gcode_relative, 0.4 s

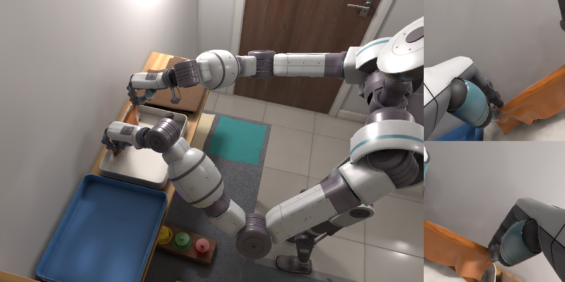R 865 64 478, 38 4 -92, 93 0 38, 0, tips 21 50 153, 26 63 154, 4 61 155. L 868 259 459, 37 -3 -93, -93 0 -37, 0, tips 21 -47 153, 32 -63 155, 6 -61 153. Base. Camera 420 898 1522, 10 -57 -82, -97 -23 4

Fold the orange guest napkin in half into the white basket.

T1 G91 G1 X-27.6 Y-0.1 Z-21.3 A-0.1 B1.5 C0.1 S0.0
T2 G91 G1 X-27.3 Y0.2 Z-21.8 A0.0 B0.9 C0.1 S0.0
